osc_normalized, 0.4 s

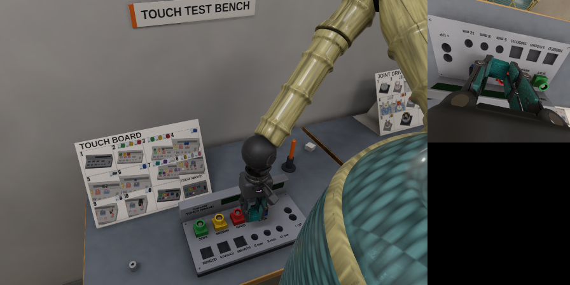R 459 -77 136, 1 -1 -100, 27 96 -1, 33. Base. Camera 48 269 799, 70 -37 -61, -48 -88 -1

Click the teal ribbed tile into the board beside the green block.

[-0.007, 0.594, -0.126, -0.005, -0.002, 0.124, 0.99, 0.000, 0.000, 0.000]
